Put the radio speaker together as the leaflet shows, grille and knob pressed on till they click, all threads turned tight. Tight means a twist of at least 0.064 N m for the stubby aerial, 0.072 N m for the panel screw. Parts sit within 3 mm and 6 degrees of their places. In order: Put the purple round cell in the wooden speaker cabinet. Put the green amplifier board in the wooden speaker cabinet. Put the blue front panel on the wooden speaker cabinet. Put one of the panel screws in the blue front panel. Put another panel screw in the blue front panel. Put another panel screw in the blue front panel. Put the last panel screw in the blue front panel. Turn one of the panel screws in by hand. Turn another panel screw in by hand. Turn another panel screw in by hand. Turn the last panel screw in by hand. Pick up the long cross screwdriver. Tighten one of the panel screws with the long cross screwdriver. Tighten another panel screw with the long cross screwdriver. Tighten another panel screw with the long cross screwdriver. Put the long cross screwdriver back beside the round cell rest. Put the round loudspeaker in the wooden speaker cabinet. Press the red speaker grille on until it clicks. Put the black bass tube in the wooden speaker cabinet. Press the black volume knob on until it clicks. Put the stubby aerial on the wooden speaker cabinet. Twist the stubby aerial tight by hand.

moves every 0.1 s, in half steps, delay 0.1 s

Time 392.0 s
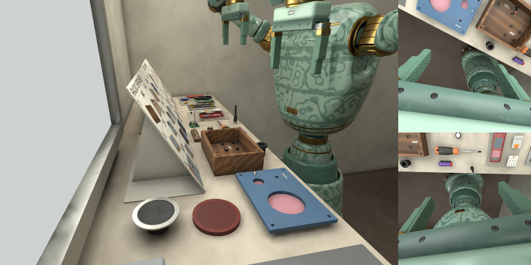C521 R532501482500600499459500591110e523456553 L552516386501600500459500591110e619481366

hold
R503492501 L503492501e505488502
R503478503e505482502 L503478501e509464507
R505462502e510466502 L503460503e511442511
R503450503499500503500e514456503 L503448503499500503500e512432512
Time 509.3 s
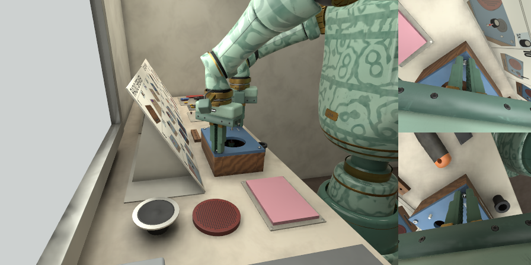C521 R531566437500600500599500483008e551511507 L511567389500600500421500562008e543477333

R502498499500544500500 L502500499500546500500
R502498499500586500500 L502500499500588500500
R502498499500606500500 L502500499500606500500
R503498501500610500500 L500500500500610500500
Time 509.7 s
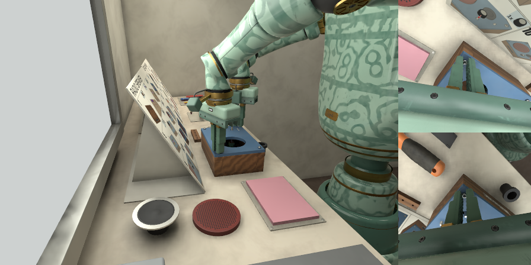C521 R531566437500600500583500443008e551510507 L511567389500600500456500590008e543479332

R503498501502610499500 L500500500500610500500
R503500501502610499500 L500500500498610501500
R502500499502610499500 L500500500498610501500
R502500499502612499500 L500500500500610500500e501516497
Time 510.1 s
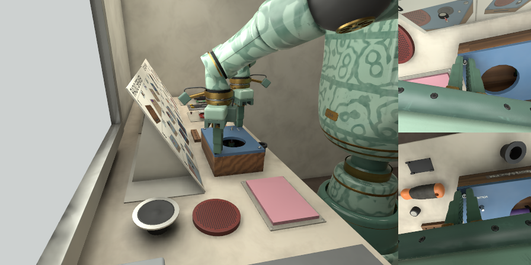C521 R531566437499600500514500401008e549506507 L511567388500600500536500593008e544485329

R502500499500610500500 L501500502500610500500
R502500499500610500500 L501500502500610500500
R502500499501610497500 L501500502500610500500
R504500498499610498500e497492499 L501500502500610500500
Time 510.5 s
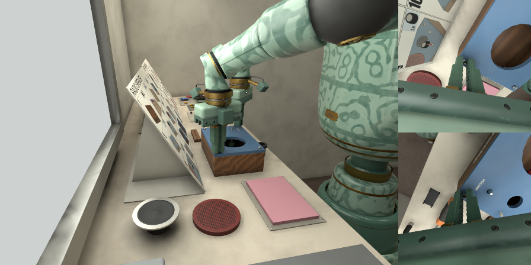C521 R530566437500600500436500423008e548503507 L511567388500600500593500536008e545489328

R504500498500610500500 L502500504500610500500
R502500499502610499500 L503500503500610500500
R502500499502610499500 L503500503500610500500
R502500499500610500500 L503500503500610500500
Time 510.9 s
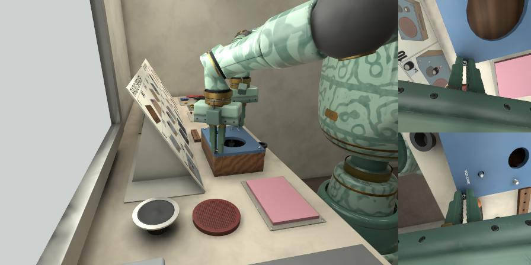C521 R531566437500600501400500495008e547500507 L511567388500600500590500456008e546493327

R502500499500610500500 L505500502500610500500
R502500499500610500500 L505500502500612500500
R502500499500610500500 L505500502499612498500
R502500499500612500500 L504500500499610498500
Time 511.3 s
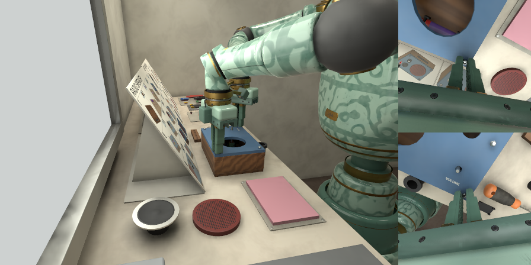C521 R531566437500600500429500570008e546497506 L511567388500600500527500404008e547497327

R502500499502610499500e497494499 L504500500500610500500
R502500499502610499500 L504500500498610501500
R502500499500610500500 L504500498497610499500e503508501
R502500499500610500500 L504500498497610499500
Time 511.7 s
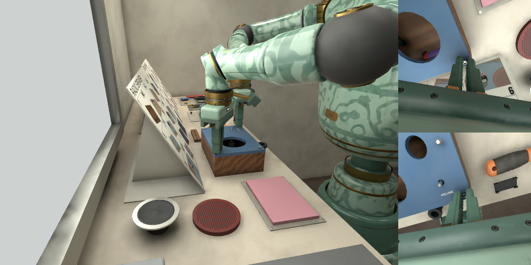C521 R531566437500600500515500599008e545494506 L511567389499600500439500421008e548501327

R503500501502610499500 L504500498499610498500
R503500501502602499500 L504500498499602498500
R503500501500564500500 L501500497498564501500
R503500501500524500500 L501500497498524501500
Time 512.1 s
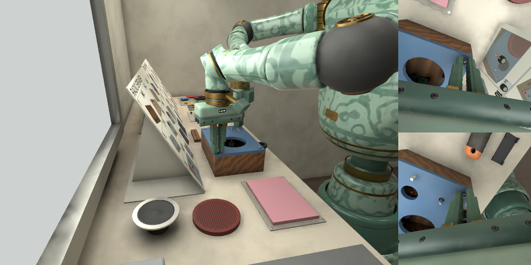C521 R531566437500600499574501567008e544491506 L511567389500600500403500477008e549504327

hold
hold
R503500501502498499510 L501500497500498500510
hold
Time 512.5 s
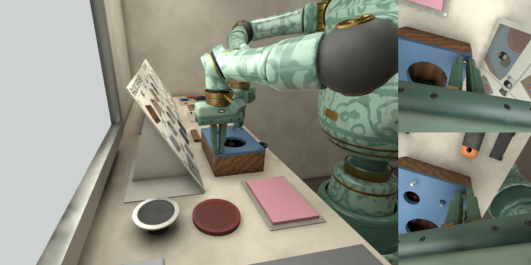C521 R531567437500600500575500566018e544491505 L511567389500600501402500479018e549504327

hold
R500498500
R500498500498492501500 L502498499500492500500
R500498500498454501500 L502498499500454500500
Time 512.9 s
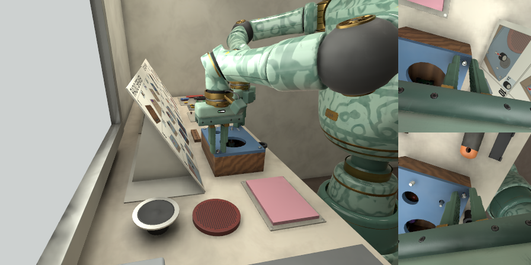C521 R531567437500600500575500567018e544491505 L511567389500600500402500478018e549504327

R502498499500412500500 L500498500500412500500
R502500499500394500500 L501500502500394500500
R500500500500390500500 L500498500500390500500
R500500500498390501500 L502498499502390499500
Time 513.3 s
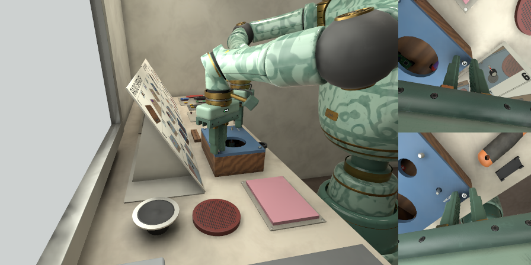C521 R531566437500600500510500600018e545494506 L511567388500600500443500418018e548501327

R502498499498390501500 L500498500502390499500
R502498499500390500500 L500500500500390500500
R500500500500390500500e505520502 L503500501500390500500e493478503
R500500500498390501500 L503498501500390500500
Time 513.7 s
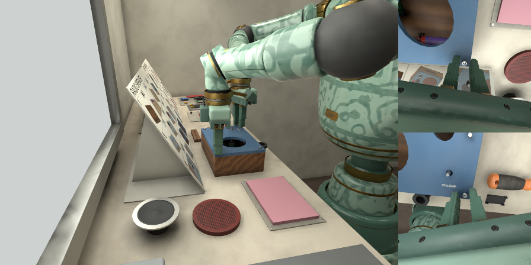C521 R531566437501600500433500575018e546497506 L511567388500600500522500403018e547498327

R501500502498390501500 L502498499500390500500
R501498502500390500500 L500498500500390500500
R500498500501390502500 L500498500501390502500
R500500500499390503500 L500498500501390502500
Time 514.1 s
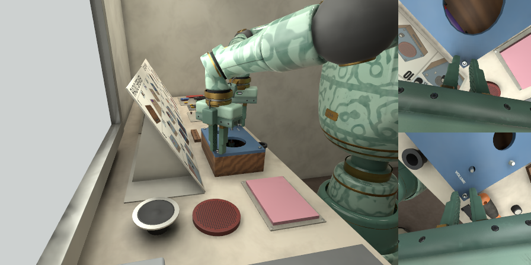C521 R531566437500600500400500501018e547500507 L511567388500600500587500451018e546494327

R502500499498390501500 L503500501502390499500
R500498500500390500500 L503498501502390499500
R500500500500390500500 L500498500502390499500e495476504
R500500500498390501500 L500498500500390500500
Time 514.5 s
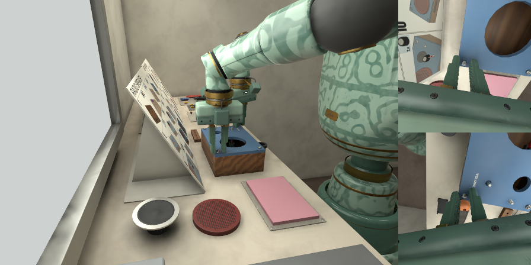C521 R531566437500600500432500427018e548503507 L511567389500600500595500531018e545490328

R500498500498390501500 L502500499500390500500
R502498499500390500500 L502500499502390499500
R502500499501390502500 L500498500502390499500
R500500500498390501500e509520501 L500498500502390499500
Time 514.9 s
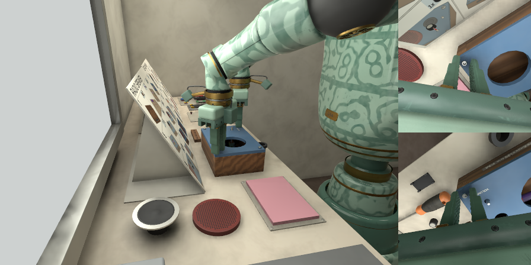C521 R531566437500600500498500400018e549505507 L511567388500600500550500586018e544487329

R501498502498390501500 L503498501500390500500
R500498500498390501500 L503498501500390500500
R500500500498390501500 L500498500500390500500e498470510
R502500499500390500500 L500498500502390499500
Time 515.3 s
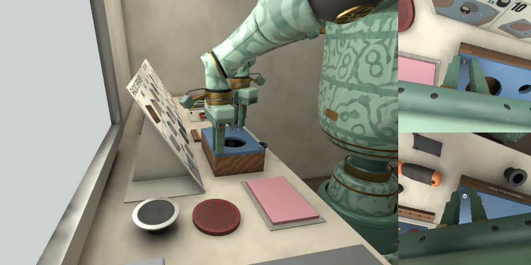C521 R530566437500600500572500431018e550508507 L511567388500600500470500595018e544482331

R502498499501398502500 L501498502503398501500
R502498499498436501500 L500498500501436502500
L502500499500478500500
R500500500500498500500
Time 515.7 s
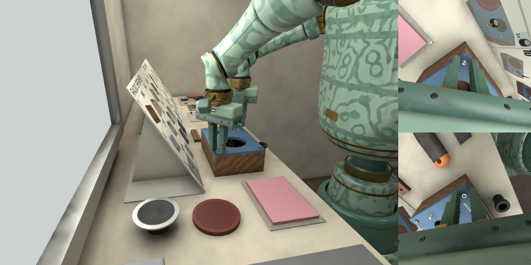C521 R531566437500600499599500483018e551511507 L511567388500600500422500562018e543477333

L500500500500500500500
L500498500
R500498500500500500500
hold
R502500499500500500482 L502500499500500500482
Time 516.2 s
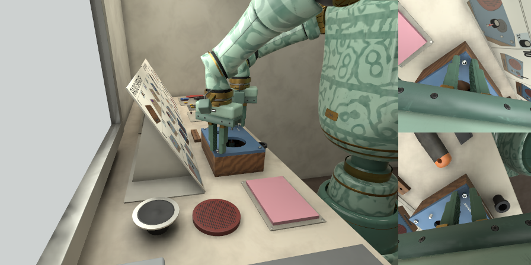C521 R530566437500600500599500483018e551511507 L511567389500600500421500562018e543477333

R502500499
hold
hold
R500500500500508500500 L500500500500508500500
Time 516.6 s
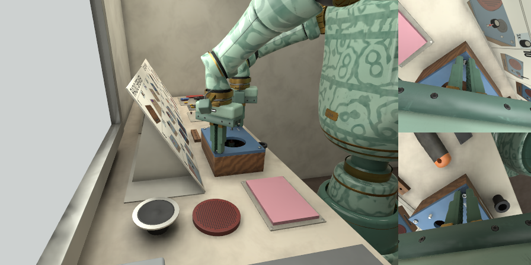C521 R531566437500600500599500483008e551511507 L511567388500600500421500562008e543477333

R500500500500546500500 L500500500500546500500
R500500500500586500500 L500500500500588500500
R500500500502606499500 L500500500498606501500
R501500502502610499500 L500500500498610501500
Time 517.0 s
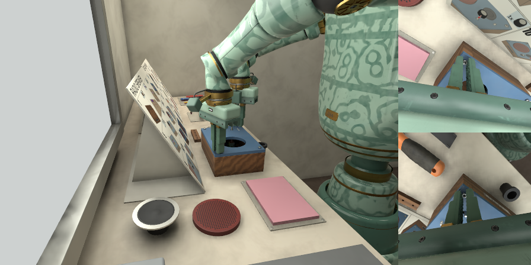C521 R531566437500600500582500443008e551509507 L511567388500600500455500590008e543480332

R503500501502610499500e496492500 L500500500498610501500
R502500499502610499500 L500500500500610500500
R502500499500610500500 L500500500500610500500
R502500499500610500500 L500500500498610501500
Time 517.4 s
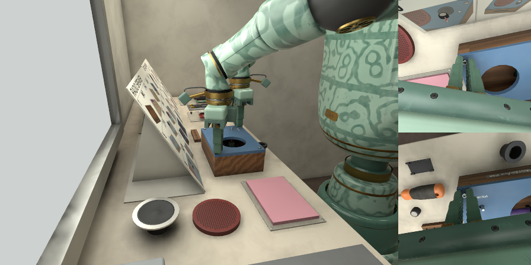C521 R530566437500600500503500400008e549506507 L511567388500600500546500589008e544486329

R502500499502610499500 L501500502498610501500
R502500499502610499500 L501500502498610501500
R502500499500610500500 L501500502500610500500e502514499
R502500499500610500500 L501500502500610500500
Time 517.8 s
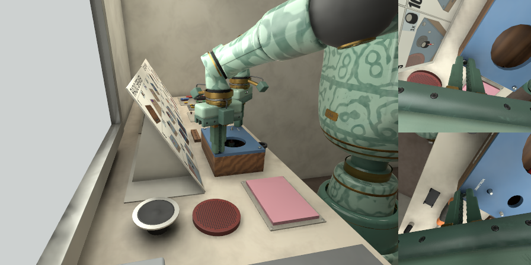C521 R530566437500600500436500423008e548503507 L511567388500600500593500536008e545490328

R502500499499610498500 L501500502500610500500
R502500499499610498500 L501500502500610500500
R502500499502610499500 L501500502500610500500
R502500499502610499500e497492497 L503500501500610500500
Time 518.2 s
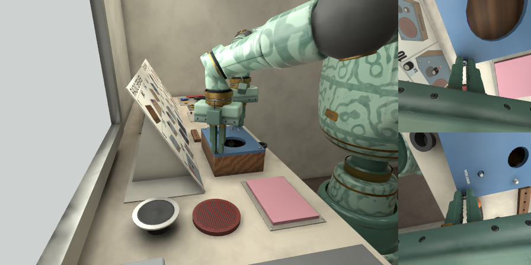C521 R531566437500600500400500496008e547500507 L511567388500600500590500456008e546493327

R502500499500610500500 L503500501498610501500
R502500499500612500500 L503500501498610501500
R502500499500612500500 L503500501499610498500
R502500499500610500500 L503500501499610498500
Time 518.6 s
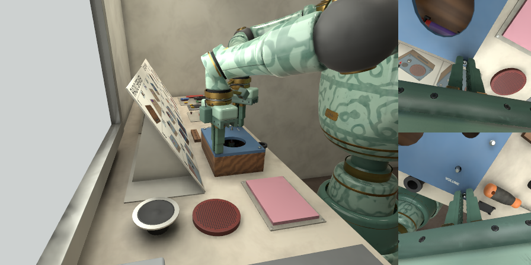C521 R531566437500600500430500571008e546497507 L511567388499600500528500404008e547497327

R502500499500610500500 L503500501500610500500
R500500500502610499500 L502500499500610500500
R500500500502610499500 L504500498498610501500
R500500500500610500500 L504500498498610501500
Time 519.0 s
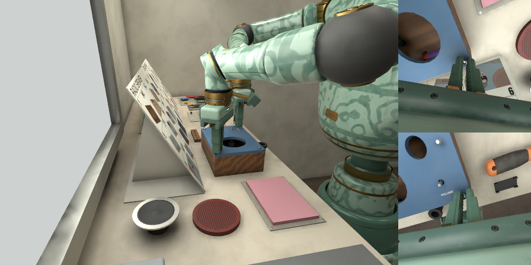C521 R531566437500600500505500600008e545494506 L511567389500600500448500414008e548501327

R500500500500610500500 L502500499497612499500
R500500500502602499500 L502500499497604499500
R501500502502564499500 L502500499500564500500
L501500497500522500500
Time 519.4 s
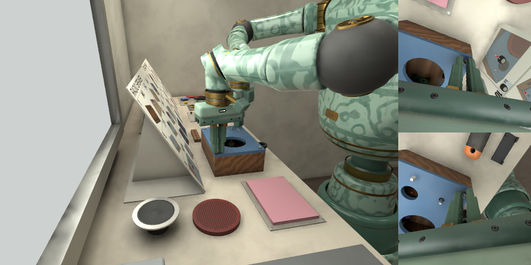C521 R531566437501600500574500567008e544491505 L511567389500600500403500477008e549505327

R501500502501504502500
hold
hold
R501500502500498500510 L501500497499500498510
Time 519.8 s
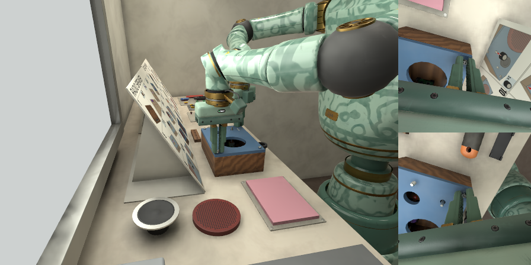C521 R531566437500600500576500565008e544491505 L511567389500600501402500479008e549505327

hold
L502498499500498500500
hold
R502500499500492500500 L500498500500492500500
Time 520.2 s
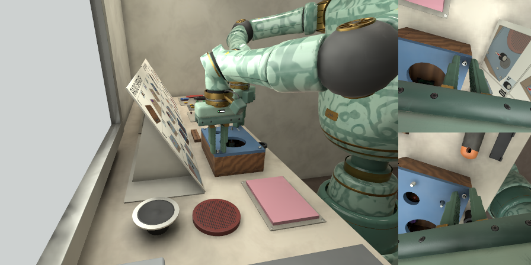C521 R531567437500600500576500566018e544491505 L511567388500600500402500479018e549505327

R502500499500454500500e503514501 L500500500500454500500
R502498499500412500500 L501500502500412500500e495482498
R500498500500394500500 L503500501500394500500
R500498500498390501500 L502498499500390500500
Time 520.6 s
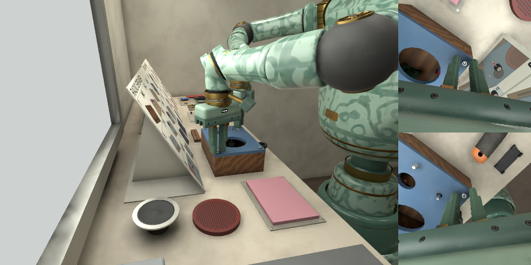C521 R531566437500600500540500592018e545493506 L511567389500600500421500439018e548503327

R500500500498390501500 L500498500500390500500
R502500499498390501500 L500498500501390502500
R500500500500390500500 L502500499501390502500
R500498500500390500500 L502498499500390500500
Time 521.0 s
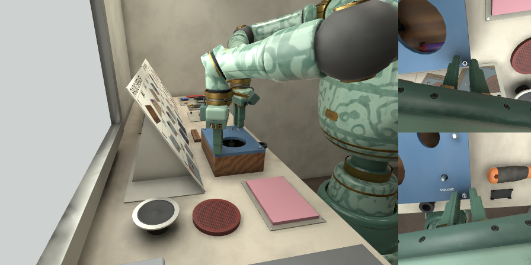C521 R531567437500600500460500592018e546496506 L511567389500600500491500400018e547500327

R502498499500390500500 L500498500502390499500
R502498499498390501500 L500500500502390499500
R500500500498390501500 L500498500500390500500e494476502
R501500502498390501500 L503498501500390500500
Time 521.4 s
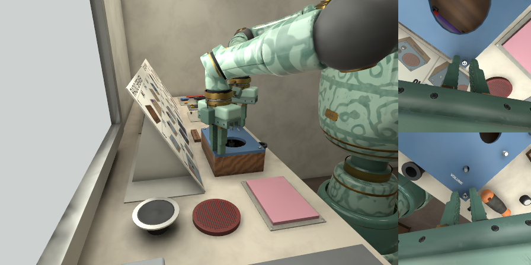C521 R531566437500600500405500532018e546498506 L511567388500600500568500426018e546496327

R500498500499390503500 L503498501500390500500
R502500499501390502500 L502500499502390499500
R502498499500390500500 L500498500503390501500
R500498500500390500500 L500498500500390500500
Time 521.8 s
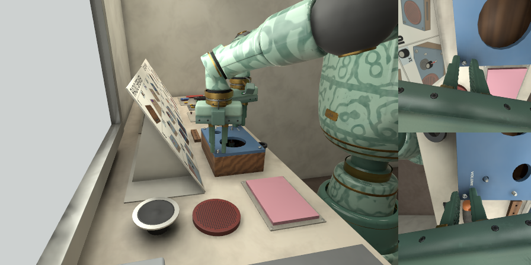C521 R531566437500600500412500452018e547501507 L511567388500600500600500500018e545492328

R500500500498390501500e508520503 L501498502500390500500
R501500502498388501500 L502500499502388499500
R501500502498390501500 L502498499502390499500
R500498500500390500500 L502498499500390500500e495474509
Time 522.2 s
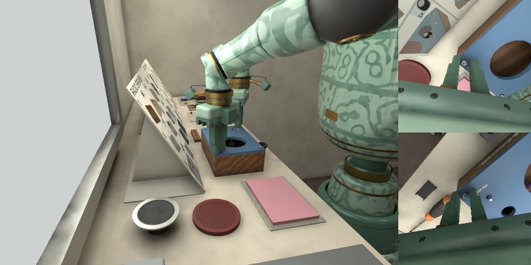C521 R531566437500600500487500401018e549505507 L511567388500600500559500581018e544487329

R502498499500390500500 L500498500500390500500
R502500499498390501500 L501500502502390499500
R500500500498390501500 L502500499502390499500
R500500500499390503500 L502498499500390500500
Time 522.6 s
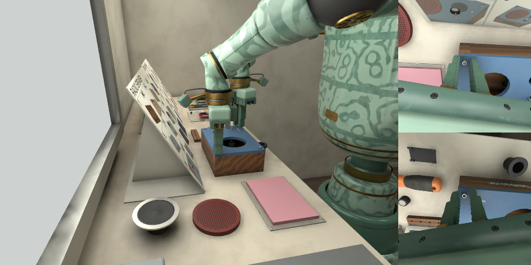C521 R531566437500600500564500424018e550508507 L511567388500600500480500598018e543482330

R500498500498390501500 L503498501500390500500
R502498499500398500500 L500498500501398502500e498470512
R500498500500436500500 L500498500501436502500
R500500500500476500500 L500498500500478500500
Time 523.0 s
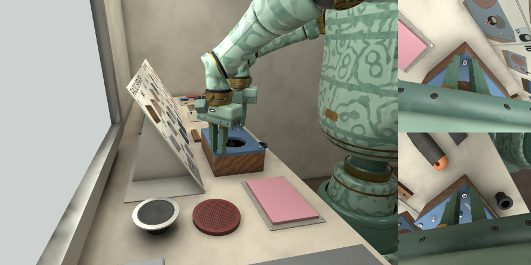C521 R531566437500600500598500482018e551510507 L511567388500600500422500563018e543477333

hold
hold
R502498499500502500482 L502500499500500500482
hold
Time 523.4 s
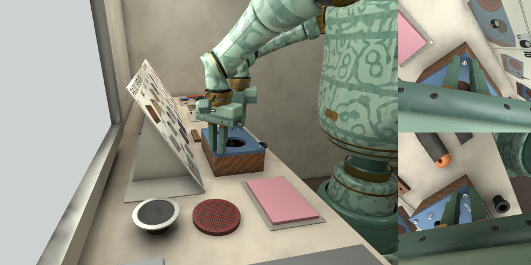C521 R530566437500600500599500484013e551510507 L511567388500600500422500562018e543477333

hold
hold
R502498499500508500500 L502498499500508500500
R502498499501546502500e501502502 L502498499500546500500
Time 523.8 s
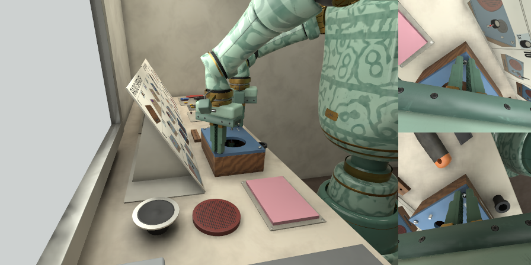C521 R531566437500600500598500481008e551510507 L511567388500600500423500564008e543477333

R502498499501586502500 L502498499500588500500
R502498499500606500500 L502498499500606500500
R502498499500610500500 L502498499500610500500
R502498499500610500500 L500498500500610500500
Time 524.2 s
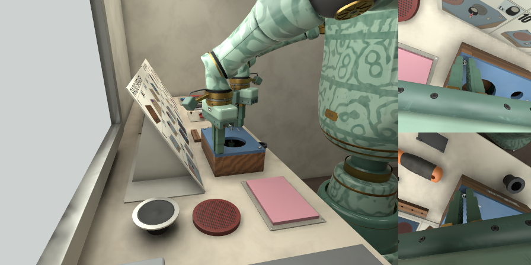C521 R531566437500600500568500427008e550509507 L511567388500600500475500597008e543481331

R503498501500610500500 L500500500498610501500
R503498501502610499500 L500500500498610501500
R503498501501610497500 L502498499498610501500
R502498499502610499500 L502500499498610501500
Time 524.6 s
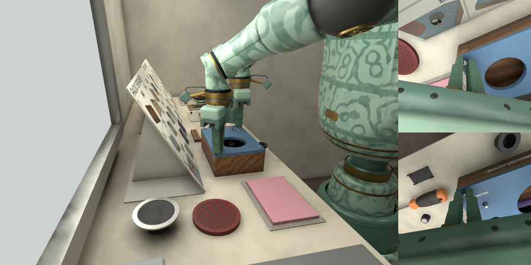C521 R530566437500600500493500400008e549506507 L511567388500600500555500584008e544486329

R502498499502612499500 L502500499498610501500
R502498499500610500500 L502500499498610501500
R503498501500610500500e498492501 L502500499500610500500
R503498501502610499500 L502500499499610498500
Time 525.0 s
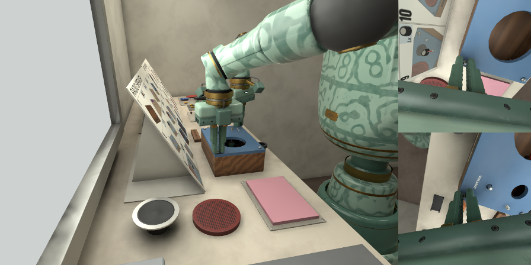C521 R530566437500600500415500447008e548502507 L511567388500600500600500506008e545492327

R502498499502610499500 L502500499498610501500
R502498499499610498500 L502500499498610501500
R502498499500610500500 L502500499498610501500e502510499
R503498501502610499500 L502500499498610501500
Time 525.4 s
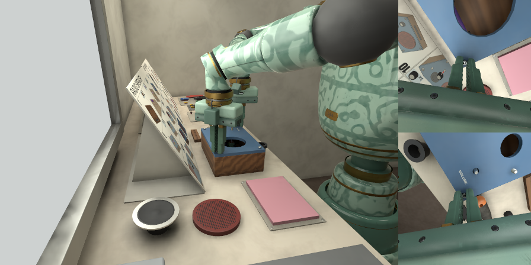C521 R530566437500600500404500527008e547499507 L511567388500600500572500430008e546495327

R503500501502610499500 L502500499498610501500
R502500499500610500500 L502500499499610498500
R502500499500610500500 L502500499499610498500
R503500501501610497500 L502500499498610501500
